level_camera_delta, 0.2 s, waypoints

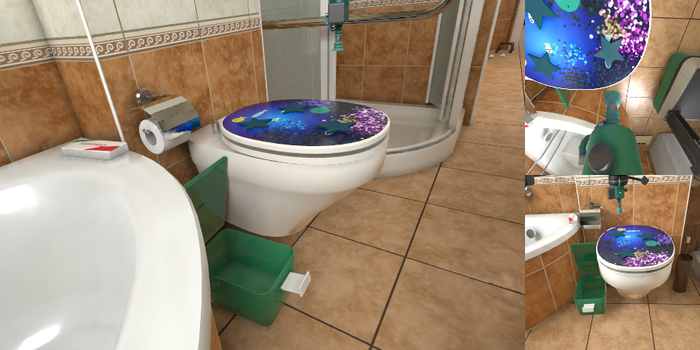R 153 99 717, 0 100 0, 95 0 -32, 40. Camera 735, -4 47 88, 100 9 0

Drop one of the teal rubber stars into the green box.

R500541503500483500500
